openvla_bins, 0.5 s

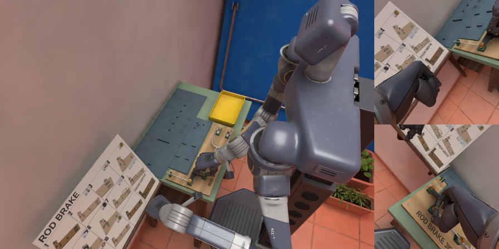R 72 218 1098, -2 64 77, -100 -9 4, 0, tips 18 35 107, 19 55 108, 6 45 70, -10 42 62, -21 40 56. L -86 333 950, 1 65 76, 66 57 -49, 0, tips 21 -44 80, 18 -47 124, 6 -44 74, -10 -40 66, -22 -39 60. Base. Camera 1005, 0 -65 -76

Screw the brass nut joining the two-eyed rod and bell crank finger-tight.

128 128 128 128 128 128 9 121 125 128 133 132 128 128 128 128 128 128 128 128 128 128 128 128 128 128 128 128 0 128 128 128 128 128 128 128 128 128 128 128 128 128 128 128 128 128 128
